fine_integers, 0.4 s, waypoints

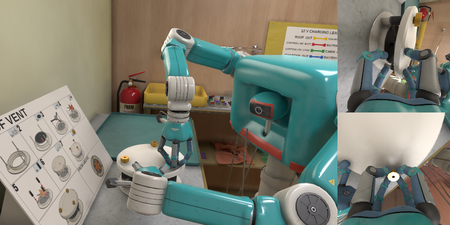R 426 41 102, 0 1 -100, -90 43 1, 18, tips 0 -16 122, 16 0 122, 0 15 123, -16 0 123. L 505 72 69, -25 -87 -43, 58 -49 65, 48, tips 0 36 123, 25 0 121, 0 -25 121, -40 0 123. Base. Camera 666 677 454, -30 -91 -29, -95 30 6
42572,4085,10195,-16770,26559,143,1776,0,-1628,12204,1559,0,12249,0,1488,12253,-1555,0,12251,50543,7212,6948,20165,5033,-6614,4770,0,3614,12259,2515,0,12105,0,-2496,12093,-3951,0,12280,0,0,0

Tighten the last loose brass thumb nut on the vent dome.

42786,3989,10015,-3422,31316,140,373,0,-161,11342,-717,0,10873,-100,-788,10848,711,0,10788,50466,7268,5956,20341,5194,-6659,3338,0,3116,12258,2574,0,12174,0,-2696,12193,-3150,0,12178,116,0,0
